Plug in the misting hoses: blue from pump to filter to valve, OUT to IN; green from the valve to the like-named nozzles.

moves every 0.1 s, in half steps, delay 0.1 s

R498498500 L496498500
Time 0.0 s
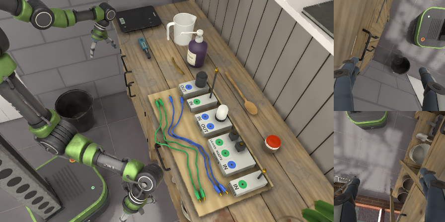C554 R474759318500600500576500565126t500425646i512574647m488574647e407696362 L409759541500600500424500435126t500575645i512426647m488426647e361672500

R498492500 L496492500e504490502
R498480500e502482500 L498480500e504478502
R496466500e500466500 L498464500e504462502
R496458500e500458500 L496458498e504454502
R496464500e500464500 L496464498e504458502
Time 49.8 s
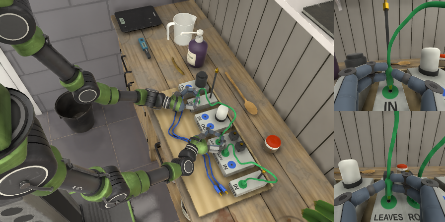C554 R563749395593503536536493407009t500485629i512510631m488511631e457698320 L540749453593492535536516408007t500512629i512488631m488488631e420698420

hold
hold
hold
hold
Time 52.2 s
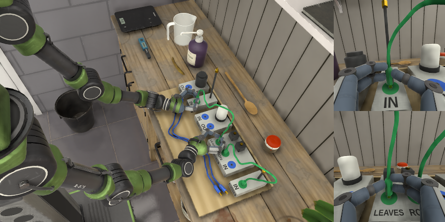C554 R562752395593503536536493407009t500485629i512510631m488511631e459697321 L540752453593491535536517408007t500512628i512488631m488488631e424696421

R498508498t500506497i500495497m500494497 L496508498502500498500t500494497i500506497m500507497
R498516498t500511494i500491495m500491495 L494516496504500496500t500490494i500509495m500510495
R498522498t500514491i500489493m500489493 L494522496t500487491i500511493m500512493
R496528498i500489494 L494526498i500512493m500512493
R496528498m500488494 L496524498
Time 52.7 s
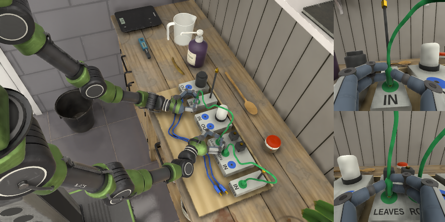C554 R562753395593502536536493407007t500486628i512510630m488511630e462695323 L540753452593488534536518408005t500510627i512488631m488488631e429693424

R496532496 L492524498500498502500t500489493e567462532
R496532496 Le553468526
L494522500
hold
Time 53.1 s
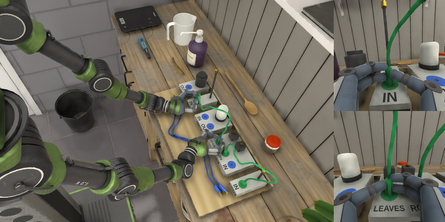C554 R562755395593501536536493407007t500486627i512510630m488511631e466692326 L539754452593487535537518409005t500510627i512488631m488488631e438688428

hold
hold
hold
R494512496 L496508500e461528481
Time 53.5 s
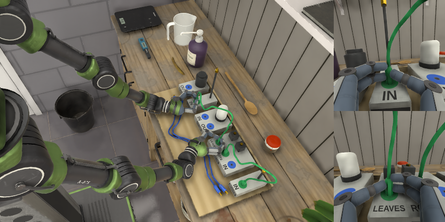C554 R562755395593501536536493407007t500486627i512510630m488511631e466692326 L540754452593487535537518409005t500510627i512488632m488488631e438687428

R496504496 L496498500e429548466
R496500496 L496492500e423550462
R496496496 L494486500
hold
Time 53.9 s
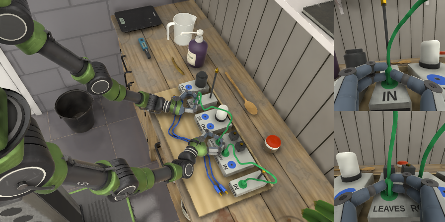C554 R562755395593503536536493407007t500486627i512510630m488511631e463694324 L540754452593488535536518409005t500510627i512488631m488488631e431692425

R496496496
hold
hold
hold
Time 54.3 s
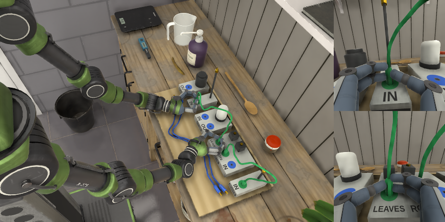C554 R562755395593503536536493407007t500486627i512510630m488511631e461696322 L540754452593489535537518409004t500510627i512488631m488488631e426695422

Rt500512493m500489493
R496498496t500508496i500494496m500493496 Lt500493496i500507495m500508495
R494498496t500501500i500502499m500501498 L494490498t500502500i500499498m500499498
R490498494t500495502i500508500m500507500 L490490496t500509502i500494499m500494499
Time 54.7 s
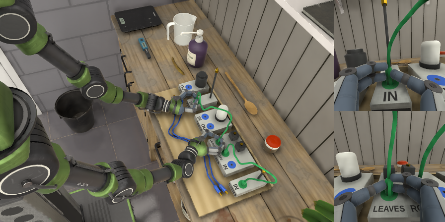C554 R562755395593503536536493407008t500486628i512511630m488512631e461696322 L539754452593489535537518409005t500511627i512488631m488488631e426695422

R482496491t500494502i500509500m500507500 L482488493t500510502i500493499m500493499
R472492487t500494502m500507500 L472490489t500509503i500493501m500493500
R462488485t500497501i500503500m500503500 L462488485t500504501m500497500
R457484483t500499500 L457484483t500501500i500499500
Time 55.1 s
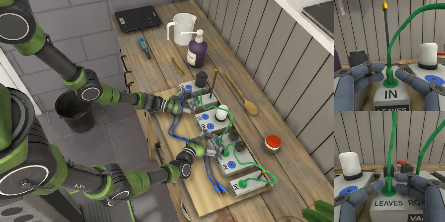C554 R560754394593503536536493407021t500480630i512518630m488519631e458697321 L537752451593488535537518409021t500520630i512482630m488482630e422697421

R466486485 L466486485t500499500
Rm500499500
hold
hold
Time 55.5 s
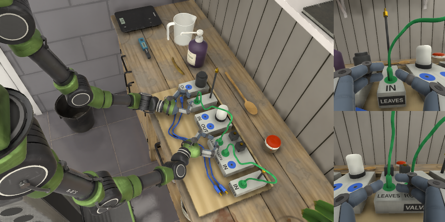C554 R555752392593503536536493407022t500480629i512519630m488519631e450700316 L532750450593489535537518409021t500520630i512482630m488481630e413700416

hold
hold
R494498486502494500500t500496500i500504500m500505500 L494494498500506500500t500504500i500496500m500496500
R489496470504484498500t500487500i500513500m500513500 L488490496498514502500t500513500i500487500m500488500
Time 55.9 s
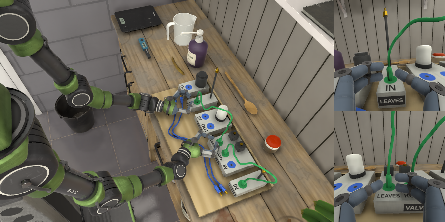C554 R555752392593503536536493407022t500480629i512519630m488518630e450700316 L532751450593488535537518409021t500520630i512482630m488481630e413700416

R484496446504468498500t500480511i500521511m500521511 L480486495496524508500t500521510i500479511m500480511
R484494428502456502500t500477516i500526516m500526516 L476484495496532516500t500523515i500474516m500474516
R485496416492448506500t500482513i500520514m500520514 L474486499497534526500t500518513i500480514m500479514
R489496412482444513500t500488507i500512507m500512507 L474490503499534534500t500511507i500488507
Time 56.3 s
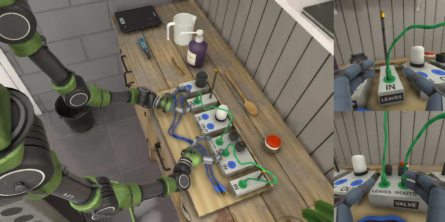C554 R552751383584502554554494416074t500455643i512546645m488546645e449701310 L529748449598495520521518404073t500545643i512455645m488455645e408701416

R495498414469448519500t500494502m500504502 L476496511501530540500t500507503m500495502
R502498418459454523500 L479500519503526544500
R506498424451466526500 L481506527505518546500
R510496430445474526500 L481508533507512548500
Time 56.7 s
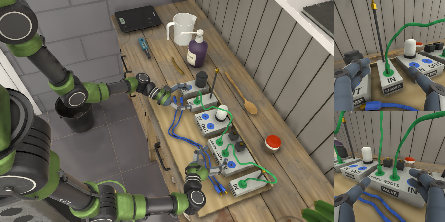C554 R552751372568519571574488433084t500449645i512550647m488550647e450701307 L526748450599514506503521402084t500551646i512450647m488450647e407701417

R512496436441484526500 L481510537509506548500
R516496441439492524500 L481510541509502548500
R516498445439502524500 L483512543511496546500
R517500451439508522500 L483512547511492546500
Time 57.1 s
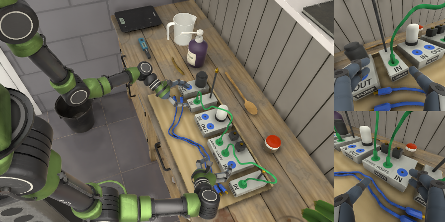C554 R554752361556553564582479446084t500449645i512550647m488550647e453700305 L523751456591542504493526404085t500552646i512450647m488450647e408701419

R515502456439516520500 L481514547513488544500
R515502460441520518500 L481512547513484542500
R515504462441526518500 L479512549513482540500
R513506464442528516500 L479510549513480538500
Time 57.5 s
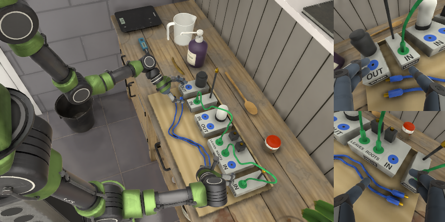C554 R556753354553576538580471447084t500449645i512550647m488550647e455699307 L520754464578561514493531405085t500552646i512450647m488450647e410700421

R513508466444532514500 L477510549513478538500
R511510468446534510500 L477510549515476536500
R511510472452534507500 L477508545515476532500
R509508476458532505500 L481506537513478526500
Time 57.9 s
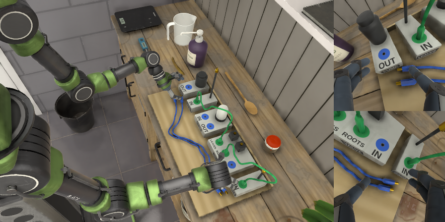C554 R558755348551586504572460444084t500449645i512550647m488550647e459698311 L517756472562573528498537407085t500552646i512450647m488450647e413699422

R505506482472522505500 L485504524
hold
R498500496494506500500
hold
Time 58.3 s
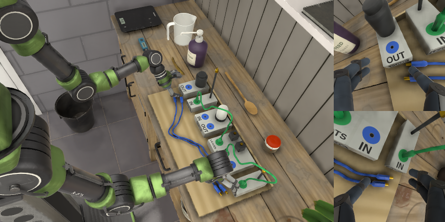C554 R559756346549586489568454442084t500449645i512550647m488550647e461697313 L515757476555576534501540408085t500552646i512450647m488450647e414699422

hold
hold
R500514498 L498510502500500502500
R502526496500498502500 L498520506
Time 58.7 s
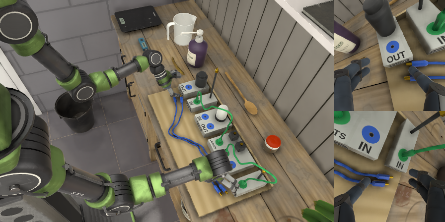C554 R559757346549586488567454442084t500449645i512550647m488550647e461697313 L515757476555576534501540409085t500552646i512450647m488450647e414699422

R502528496 L498522506502500502500
R500520496 L498516504
R494510496 L492508498
R486504492 L486504494
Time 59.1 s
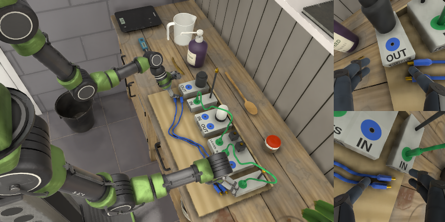C554 R559760345549587489568454442084t500449645i512550647m488550647e462697313 L515760477554576535501541409085t500552646i512450647m488450647e415699423

R474502485t500499500 L478502491
R461500475 L472502489
R455500467 L464502485
R451500465t500498500 L455502481
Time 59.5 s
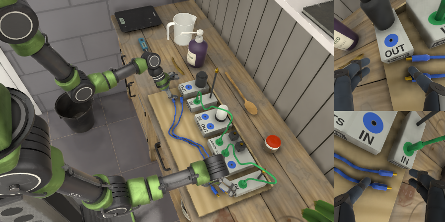C554 R555760342549587489568455442083t500450645i512550647m488550647e457699311 L511761475554576535501541409084t500551646i512450647m488450647e411700421

R451500463 L449502480t500501499
R451502465t500498500 L449500480
R461500471 L449500480
R473498481t500498500 L449498480
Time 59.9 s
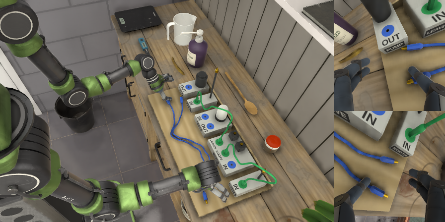C554 R548760338549587489568455442084t500449645i512550647m488550647e450701308 L503761472554576535501541409084t500551645i512450647m488450647e405701416

R486484490 L449498480
R500470498t500498500 L449500482
R524470503 L460500485t500500501
R548480509t500501500 L474496489
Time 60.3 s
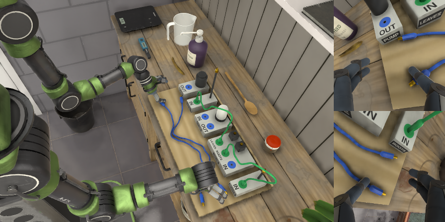C554 R547757337549587489568454442085t500448646i512550647m488550647e449701308 L496761469554576535501541409084t500551645i512450647m488450647e399703412

R566490512 L488482494
R574496512 L502470500
R576498512 L524470503
R576498512 L546480507
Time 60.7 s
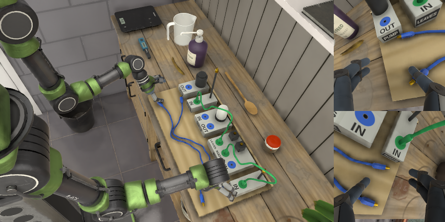C554 R559757339549587489568454443084t500449645i512550647m488550647e460698311 L495758469554576535501541409084t500551646i512450647m488450647e398703411

R574498512 L560490506
R570500512 L568496508
R552510508 L570496508
R528522505 L572498508
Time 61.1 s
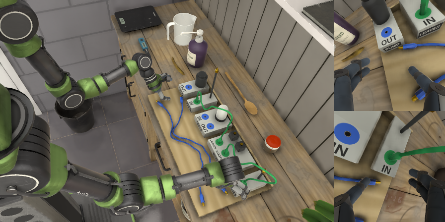C554 R570757340549587489568454442084t500449645i512550647m488550647e471693314 L506757470554576535501541409084t500551646i512450647m488450647e405701416

R510524502 L572498508
R498518500 L572498508
R492508496 L570496508
R484502494 L566498508
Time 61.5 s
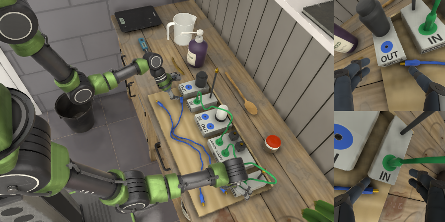C554 R571760341549587489568454442084t500449645i512550647m488550647e473692314 L516757472554576535501541409084t500551646i512450647m488450647e412700420

R468500487 L548508505
R451500481 L526520503
R439500476 L510522502
R437498476 L500516498
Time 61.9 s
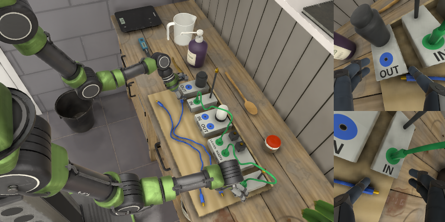C554 R565761338549587489568454442084t500449645i512550647m488550647e466695312 L524760473554577535501541409084t500551646i512450647m488450647e420697424

R449498480 L492508496
R466496487 L486502494
R484484494 L480502491
R496470498 L474504489
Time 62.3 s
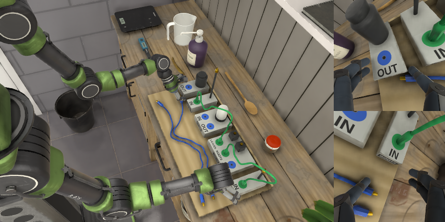C554 R559760336549587489568454442084t500449645i512550647m488550647e460698310 L522761472554576535501541409084t500551646i512450647m488450647e419697423

R502470500 L466504487
L458502485
L453500483
L451500481t500501499
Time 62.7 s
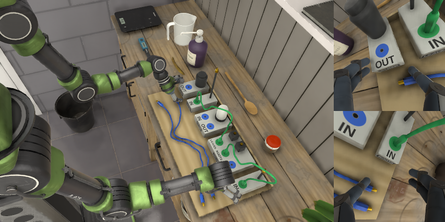C554 R559757336549587489568454442084t500449645i512550647m488550647e460698310 L517761470554576535501541409084t500550646i512450647m488450647e414699420

L451500481
L453500481
L464498485
L476496491
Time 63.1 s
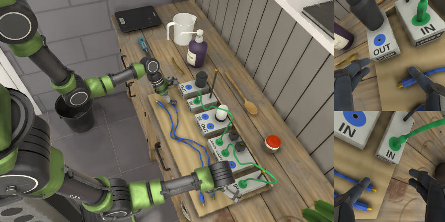C554 R559756336549587489568454442084t500449645i512550647m488550647e460698310 L510761467554576535501541409084t500551645i512450647m488450647e407701416

R498498500 L488482496
L498470498
L500470500
L502480500
